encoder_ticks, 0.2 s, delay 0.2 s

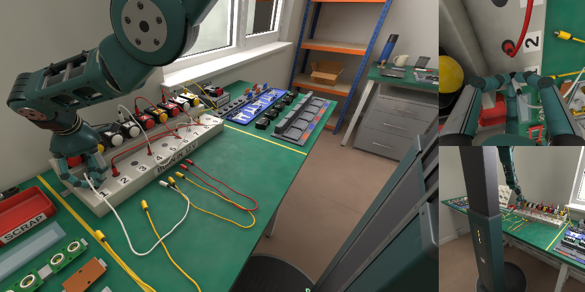R joints -29 34 38 -34 -62 -100, 511 199 67, -11 8 -99, -78 61 13, 10, tips 0 -12 151, 13 7 152, -12 7 152. Torso joints 829. Base. Camera 32 304 442, 48 -66 -58, -80 -60 2
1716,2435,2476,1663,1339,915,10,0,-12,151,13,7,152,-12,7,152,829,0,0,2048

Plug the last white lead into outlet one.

1718,2463,2425,1659,1296,1032,0,0,-12,151,8,5,150,-7,4,149,830,0,0,2048
